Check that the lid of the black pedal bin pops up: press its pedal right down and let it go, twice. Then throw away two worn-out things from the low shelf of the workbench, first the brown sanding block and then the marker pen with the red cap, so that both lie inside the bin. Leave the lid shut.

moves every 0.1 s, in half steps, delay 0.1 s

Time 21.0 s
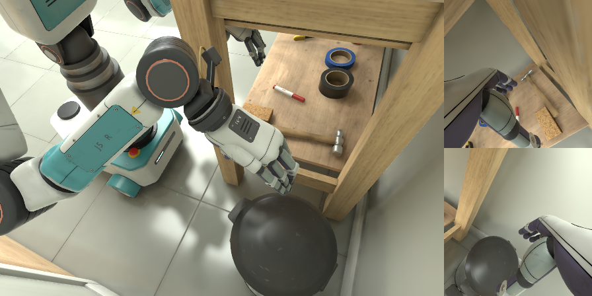C557 R505598305500600500592500460093t515490622i521603619m504605623r487605619l472601598e410581290 L499619401500600500409500540093t515510622i521397619m504395623r487394619l472398598e425604465

hold
E490493
E465475
E433452
E409434
E403430
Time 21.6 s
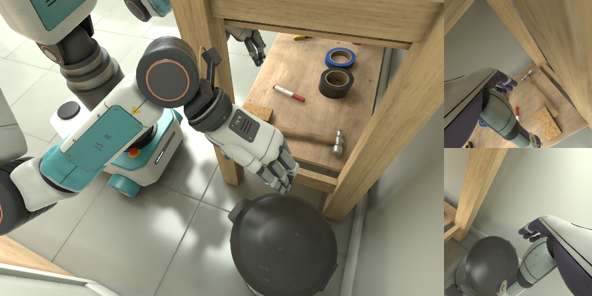C557 R505598305500600500592500460093t515490622i521603619m504605623r487605619l472601598e410581290 L499619401500600500409500540093t515510622i521397619m504395623r487394619l472398598e425604465

E418441
E449463
hold
hold
hold
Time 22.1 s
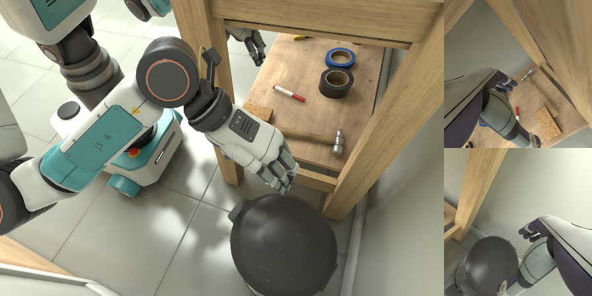C557 R505598305500600500592500460093t515490622i521603619m504605623r487605619l472601598e410581290 L499619401500600500409500540093t515510622i521397619m504395623r487394619l472398598e425604465

hold
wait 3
R500510500e502518507 L500510500e497510498
R500528500e504540511 L499526502e494524495
R499544502502500501500e506558512 L499542502502500501500e492538494
R500550500e504562511 L498548499e491542493
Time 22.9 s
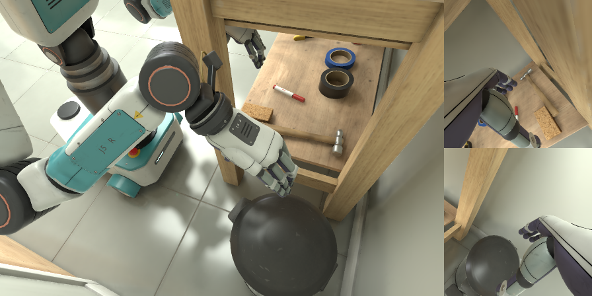C557 R505601305500600500592500460093t515490622i521603619m504605623r487605619l472601598e410586291 L499623401500600500408499540093t515510622i521397619m504395623r487394619l472398598e424607465

R500554500e501562511 L498552499e489540494
R500550500499500502500e504558508 L500550500e490538497
R500540500e506554505 L499542502e495538496
R500538500500500500500e506552505 L500538500e495538496
R500538500e505552504 L497544500500500503500e497536498
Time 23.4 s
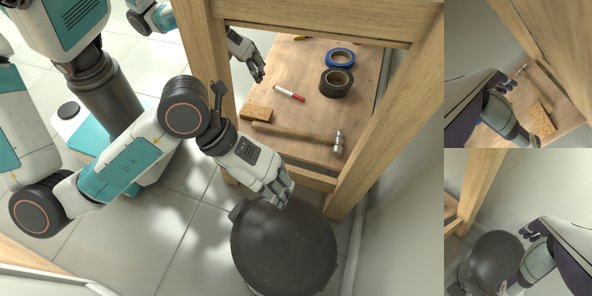C557 R505615305499600500591501460093t515490622i521603619m504605623r487605619l472601598e411602294 L499636401499600501409499540093t515510622i521397619m504395623r487394619l472398598e422617464

R499536502e505552504 L496548502502500504500e498536499
R500534500e506552505 L495552503502500507500e498536499
R500528500498500499500e511552506 L493548502e500536500
R500516500e513546506 L496532502502500504500e503532500
R500502500e511524506 Le504518498
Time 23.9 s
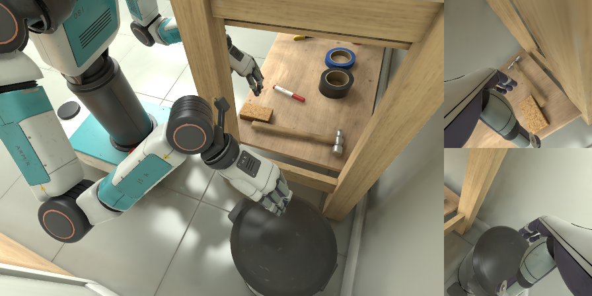C557 R505625305500600500591500460093t515490622i521603619m504605623r487605619l472601598e413617295 L497650401495600502409495540093t515510622i521397619m504395623r487394619l472398598e421627464

R500494500 L500500500500500500500
hold
R500502500500500500500
hold
hold
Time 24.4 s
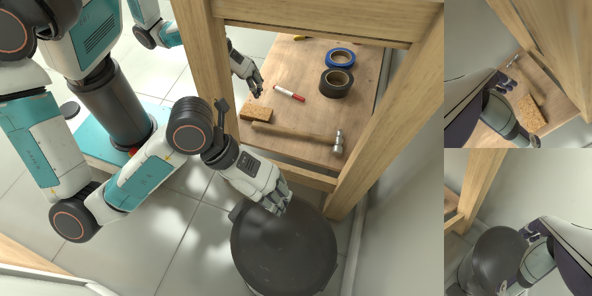C557 R505625305500600500592500460093t515490622i521603619m504605623r487605619l472601598e414620296 L497651401494600502409494540093t515510622i521397619m504395623r487394619l472398598e421629463

Lr500503501
Li501500500m501500500r500522503l501510505
Li502500500m502500500r501551493l503534506
Lr503566467l507558491
Li502500500r503550460l508555473
Lr502525465l506537467
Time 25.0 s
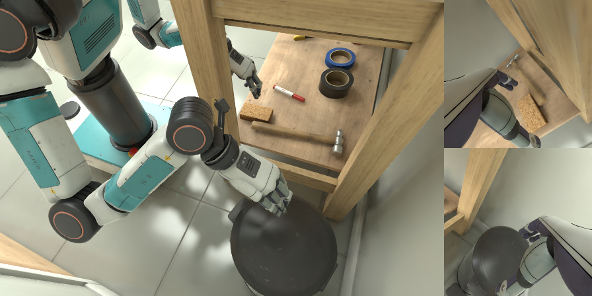C557 R505625305500600500592500460093t515490622i521603619m504605623r487605619l472601598e414620296 L497651401494600502409494540093t515510622i523397619m506395623r489455605l477443601e421629463

Lr501507484l504514481
Lr501502494l502503494
R495504503 L499500502500502500500t500497500i500502501m500502500r501501497l502501495
R479516514501502498500 L498504503498508499500t500494500i500505502m500506500
R465528526503506500500 L498506506495518496500t500491500i500508502m500509500
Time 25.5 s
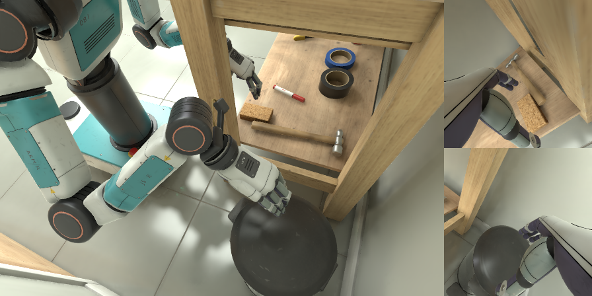C557 R504626306500600500591500460093t515490622i521603619m504605623r487605619l472602598e414620296 L497651401495600502409494542093t515508622i524398619m506396623r491468579l481467573e421629464

R449540536503508500500 L497510510494526495500t500495500i500504501m500505500
R440550544506510499500 L496512512492530497500t500495500i500503501m500505500
R432558548506512499500 L496514512492532497500t500497500m500503500
R428562550506512499500 L496514512491534495500t500498500i500503501
R430564550506510499500 L494514513491536495500t500499500
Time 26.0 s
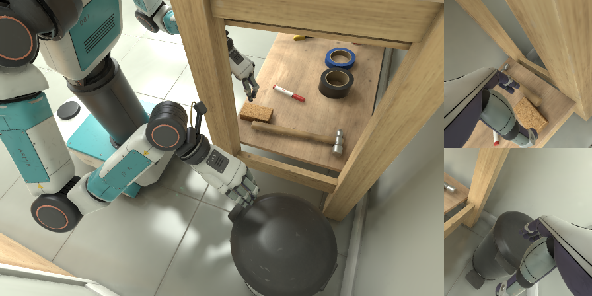C557 R488639317501600504587501451093t515490622i521603619m504605623r487605619l472602598e397625303 L496655404498600497423500564081t515500622i524404621m506405623r492469578l482468571e424623478

R436570546504510501500 L494514513492536494500
R441580543504510501500 L494516513492536494500
R447588535505510504500e432494535 L494516513491536495500
R459596526505508504500e449494529 L496516512492536497500
R472600519502508504500e465498528 L496514512492536497500
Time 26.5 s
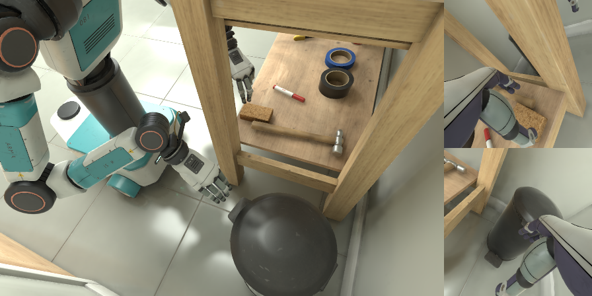C557 R472661328500600509582505443093t515490622i521603619m504605623r487605619l472602598e374626314 L495659407501599490450509586079t515499622i524406622m506405623r492469578l482468571e433610497

R484604510502506504500 L496514512491536495500
R495606503503504505500 L494514513491536495500
R505606497502504507500 L496516512491536495500e572446529
R513604490501504506500 L499516512494536495500
R520604485501502506500 L503518510498536496500
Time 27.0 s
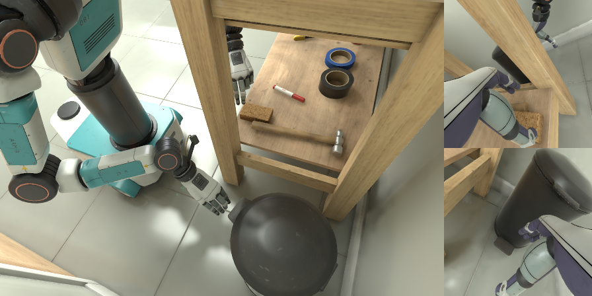C557 R470690330496599511579510440093t515490622i521603619m504605623r487605619l472602598e371627321 L494663410501598482483518597079t515499622i524406622m506405623r492469578l482468571e452595508

R521602483499502507500e548520510 L508518506500536497500
R524602483499502507500e557518509 L512520501502536497500
R522598485501502506500 L514520498508536496500
R520588485499502504500 L518522494511536496500
R516576487499500504500 L521524489515532497500
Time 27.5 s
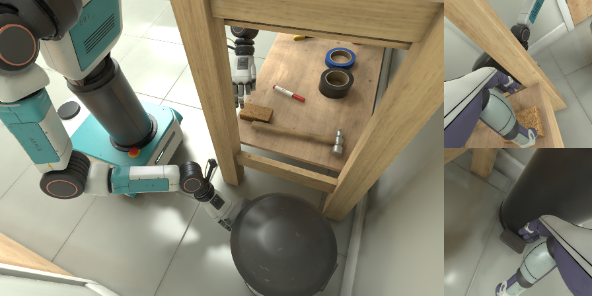C557 R476718325490599511577515438093t515490622i521603619m504605623r487605619l472602598e385633325 L497669411499599486517514598079t515499622i524406622m506405623r492469578l482468571e464594506

R510558490500500503500 L524522489517528495500
R508538493 L521516489515522497500
R504518498 L516512492512516497500
L512508494510512497500
R498498499
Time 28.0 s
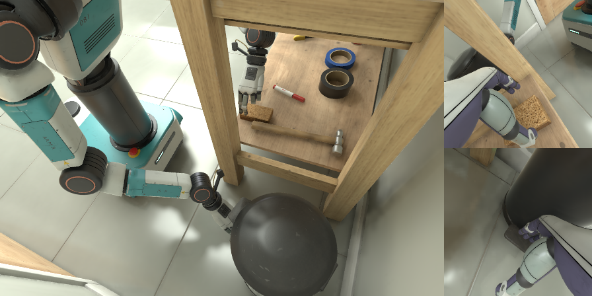C557 R478730324488599511577517438093t515490622i521603619m504605623r487605619l472602598e395635328 L502674409500600499538501592079t515499622i524406622m506405623r492469578l482468571e473603496

hold
hold
hold
R498516499 L500518500
R498532499 L498534499
R499540502 L497544500
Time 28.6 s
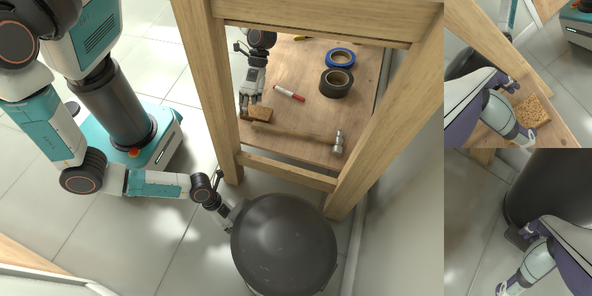C557 R478731323488599511577516438093t515490622i521603619m504605623r487605619l472602598e396635329 L503676409500600500540500592079t515499622i524406622m506405623r492469578l482468571e474604494

R496540502 L499544502
R495542503 L500540500
R487554507502500504500 L501532498
R484558508m501505500 L501518498
R484554508m501506501 L500504500
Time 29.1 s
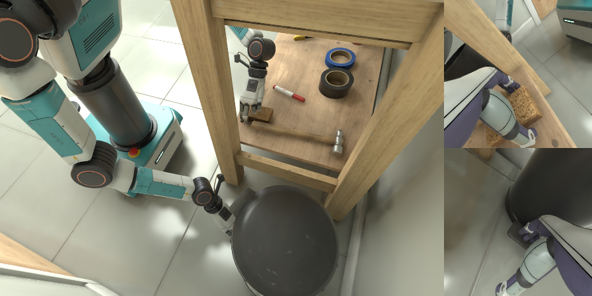C557 R479740323491599508577512438093t515490622i521603619m503601622r487605619l472602598e402636333 L503687409500600500540500592079t515499622i524406622m506405623r492469578l482468571e472609490

R487540507m502505501
hold
Rm502504501
hold
hold
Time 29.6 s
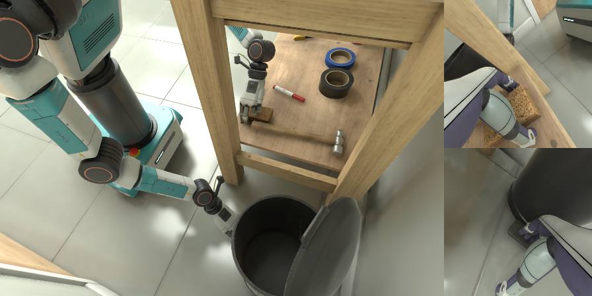C557 R478744324492599507577511437093t515490622i521603619m504604622r487605619l472602598e405636335 L503688409500600500540500592079t515499622i524406622m506405623r492469578l482468571e472610490

Rm502504501
R489522504510498510500
R490514503m502504501 Lt500497500i500503501m500503500
R493500502 Lt500494500i500507501m500507500
R497484500e491496470 Lt500491500i500510501m500510500
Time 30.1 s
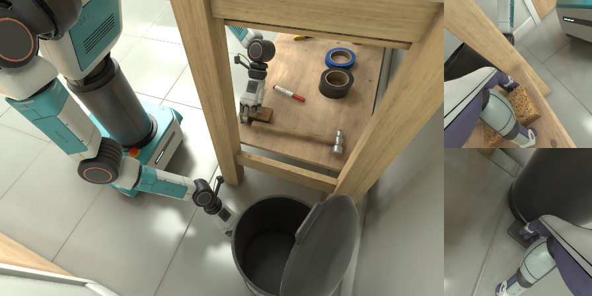C557 R478744324491599508577511438093t515490622i521603619m504605623r487605619l472602598e404636335 L503688409500600500540500592078t515499622i524407622m506406623r492469578l482468571e472610490

R504466498 Lt500489500i500511501m500511500
R505460497 Lt500491500i500510500m500511500
R501466498m500499500 L500500500t499500500i500499500m501505500
R501478498m499499500 Lt500496500i499501500m500503499r500500499
R500490500m499498500 Lt502477497i499509500m500510498r500501496l501501497
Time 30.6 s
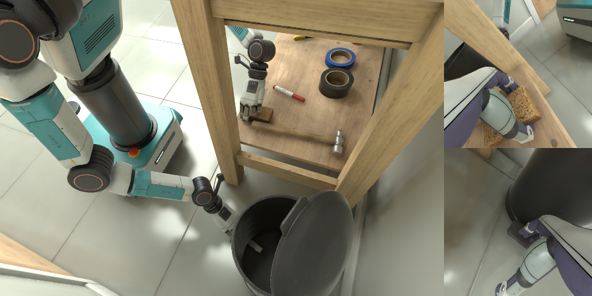C557 R478736323488599511577516439093t515490622i521603619m506608623r487605619l472602598e399635330 L503688409500600500540500592059t515492622i524418623m506418623r492469578l482468571e472609490

Rm499498500 Lt503460490i498520499m499519495l502501496
Lt504457487i498522498m499522494r500501496
Rm499499499 Lt504455485i498525496m499526492r500501496l502500496
Lm500525493r500501496l502501496
Lr500501496
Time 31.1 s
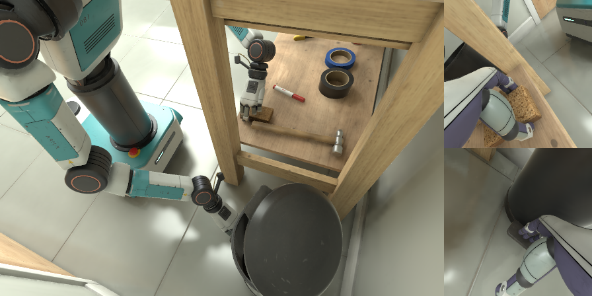C557 R478735323487599511577517439093t515490622i521603619m504605623r487605619l472602598e398635329 L503687409500600500540500592056t515490622i523419623m505419623r492470574l483469566e472609490

Lr500501496l501501496
hold
Lr500501496l500500497
Lr500501496l500500498
hold
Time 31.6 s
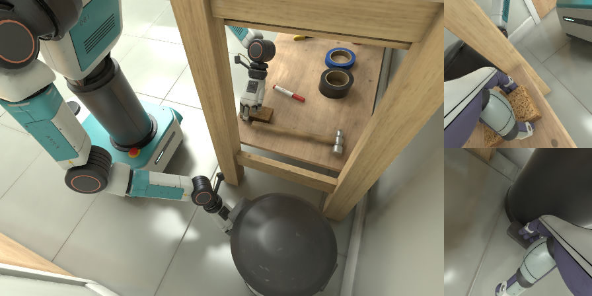C557 R478735323487599511577517439093t515490622i521603619m504605623r487605619l472602598e398635329 L503687409500600501540499592056t516489623i524419623m506419623r492471570l484470560e472609490

Li498523497r500500496l500499498
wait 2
Lr500500497
R499506502 L500494500
R498522503 L500480500
R496536502 L500468500
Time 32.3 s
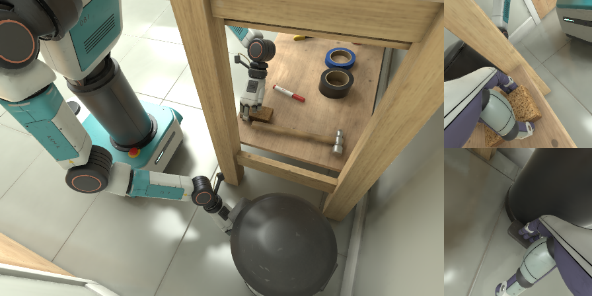C557 R478736323488599511577517439093t515490622i521603619m503605622r487605619l472602598e399635329 L503686409500600501540499592056t516489623i524419623m506419623r492472564l483469557e472609490

R488550506 L498462499
R485558509m502505501 L498462499
R484558508m502506501 L500466500
R485550509m502506502 L500478500
Rm502505502 L502490501
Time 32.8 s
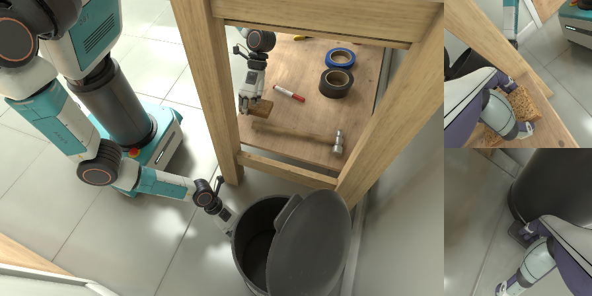C557 R478744323491599508578512438093t515490622i521603619m503604622r487605619l472602598e404636334 L502677409500600500540500592056t516489623i524419623m506419623r492472564l483469557e473605494

hold
R488528506m503505501 L501500498
hold
Rm503506500
hold
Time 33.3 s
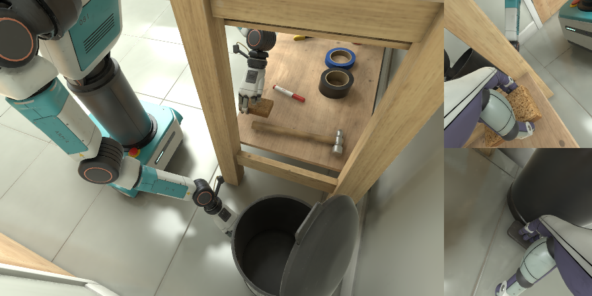C557 R479744323492600506577510438093t515490622i521603619m503603624r487605619l472602598e405636335 L503676409500600500540500592056t516489623i524419623m506419623r492472564l483469557e473605494

Rm503507499
Rm503508499 L501498498
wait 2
Rm503508499
L501500498
Rm503509499
Re530496478
Re532494466
Re534492466 Lt502456484i499523497l501500500
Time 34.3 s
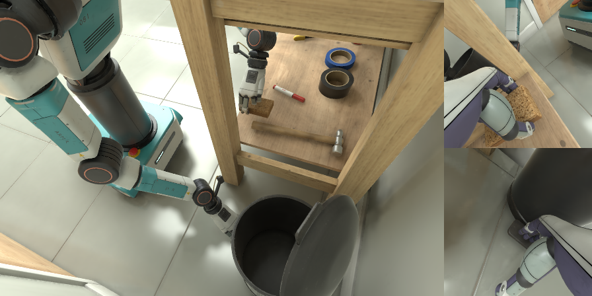C557 R478744324492599507577510437093t515490622i521603619m504604623r487605619l472602598e405636334 L503676409500600500540500592056t516489623i524419623m506419623r492472564l483469557e474605494

Re535492469
R492524504e535492469 L500500500
R493506502m504509499e514492466 L493494499499496504500
R494482501e490492461 L484486500498488509500
R500446500e470488454 L474480500497482513500t504457485m498525493
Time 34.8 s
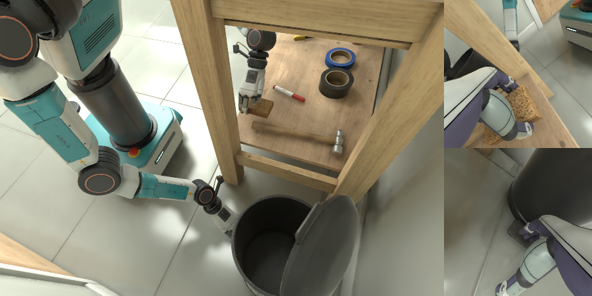C557 R478744324491599507577511437093t515490622i521603619m505607623r487605619l472602598e406635327 L502676409499600500539500592056t514489623i525419623m507418623r492472564l483469556e473604494

R503418500m501501500e455482447 L467474500496476518500
R500412500501498498500m500498501e450482453 L463472502497474520500
R496418502499496492500m497494501 L460472502495472522500
R490430503497494488500m497493501 L460470502495470522500
R486444504495494481500 L459470501495470522500
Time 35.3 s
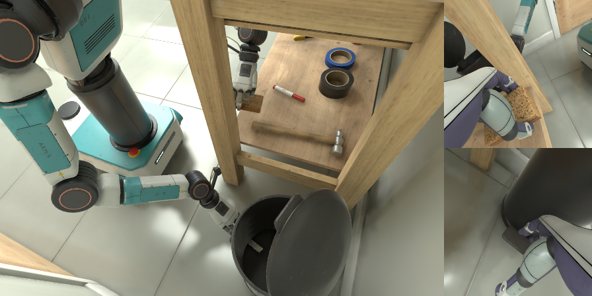C557 R478725324491599510578513439093t515490622i521603619m507611623r487605619l472602598e394631315 L493669409483598495517508598056t514489623i524419623m506418623r492472564l483469556e469599501

R485452509491492473500m499497500 L459472501497470520500t505457485
R481454511489490469500 L459470501495470522500
R479452511490488467500 L460470502495472522500
R479450514489488466500e435482508 L459472503495472522500
R479452514489488466500e438482515 L459472501495472522500
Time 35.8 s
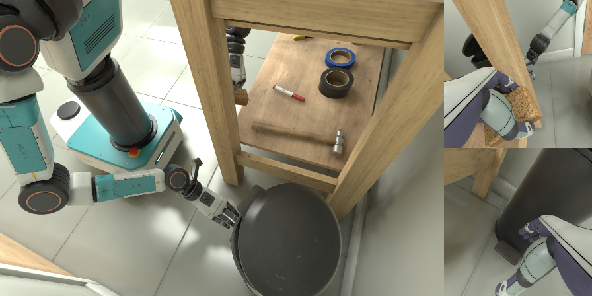C557 R474710326515599502584489446093t515490622i521603619m504605623r487605619l472602598e377627315 L481660409466593484486512598056t515489623i524419623m506419623r492472564l483469556e463591508

R480452512490488464500e437482525 L458472498494472521500
R479452511490488464500e443482527 L460472496493472522500
R479454511489488466500e455480508 L462474496489474524500
R480454510487490464500e470480489 L465476493487476526500e466490511
R483452509487490464500 L466478488486478524500
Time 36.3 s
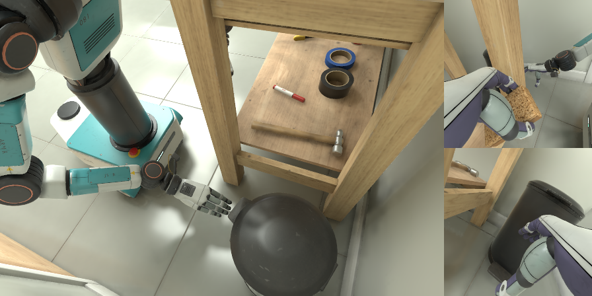C557 R470697329545589496580457459093t515490622i521603619m504605623r487605619l472602598e362622318 L470652407454582467458513590056t516489623i524419623m506419623r492472564l483469556e458582514

R489450507487492464500 L468480485484478523500
R496448502484496465500 L471482482481480524500
R504448495483500466500 L472482481480480525500
R510448490483504466500 L473484479479482524500
R518450484481510470500 L473484479480482522500
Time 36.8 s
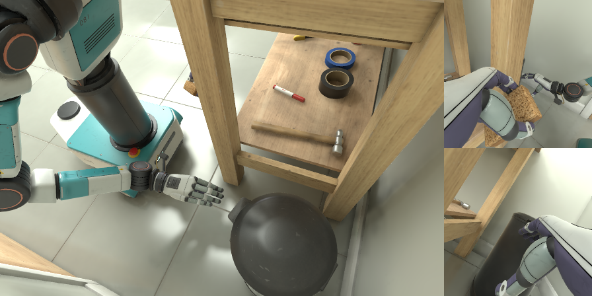C557 R469683329571569487564429471093t515490622i521603619m504605623r487605619l472602598e360619314 L461646402445563445438513577056t516489623i524419623m506419623r492472564l483469556e442585514

R526452480479514471500 L473484479479482524500
R533454475481516472500 L472484478479482524500
R534456473481518475500 L472486478479482524500
R535456472481520475500 L472484478479482524500
R535456472481520475500 L472484478479482524500
